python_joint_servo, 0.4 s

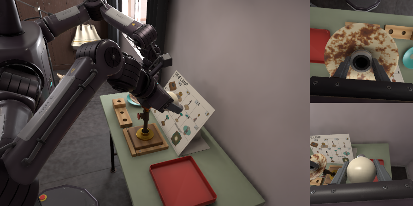R joints 153 91 -117 131 -73 0 -53, 484 -302 475, 74 20 -65, 18 -98 -10, 56. L joints 113 10 -113 80 -75 26 159, 528 28 296, 0 0 -100, -1 100 0, 51. Torso joints 778. Base. Camera 225 -786 846, 32 76 -57, 94 -34 7
right.servo_j([2.664, 1.590, -2.042, 2.290, -1.271, 0.001, -0.932])
right.gripper.move(0.056)
left.servo_j([1.978, 0.173, -1.972, 1.398, -1.315, 0.450, 2.782])
left.gripper.move(0.051)
torso.move(0.778)
base.move(0.000, 0.000, 0.000)

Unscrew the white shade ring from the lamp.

right.gripper.move(0.051)
left.servo_j([1.967, 0.175, -1.956, 1.391, -1.331, 0.439, 2.860])
left.gripper.move(0.064)
